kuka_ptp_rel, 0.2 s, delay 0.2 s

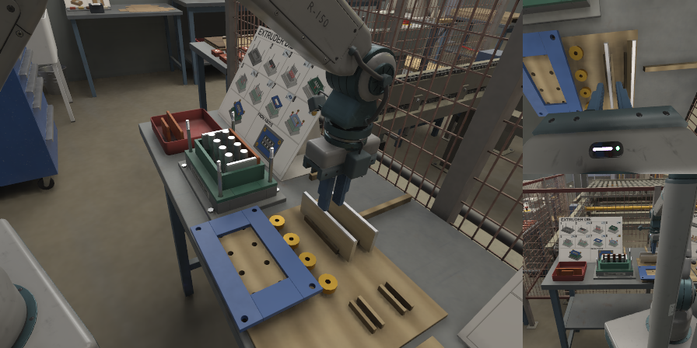R joints 35 33 12 93 -7 54 91, 547 -236 85, 0 1 -100, 93 -37 0, 22. Torso joints 503. Base. Camera 143 -404 427, 64 51 -57, 64 -76 3

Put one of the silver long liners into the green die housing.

PTP_REL {A1 -0.12, A2 0.05, A3 -0.02, A4 -0.11, A5 -0.01, A6 0.07, A7 0.10}
